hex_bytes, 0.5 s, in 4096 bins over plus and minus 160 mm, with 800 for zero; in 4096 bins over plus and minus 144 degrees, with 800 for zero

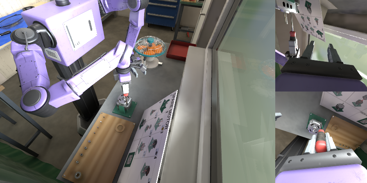R -59 528 472, 0 100 0, 23 0 -97, 30. L 22 581 643, 44 6 -90, 90 1 44, 46. Base. Camera 755, 1 76 65, 100 -1 0

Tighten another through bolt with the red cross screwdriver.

8137EB802801803B8FFEF800800800800800800821800800800
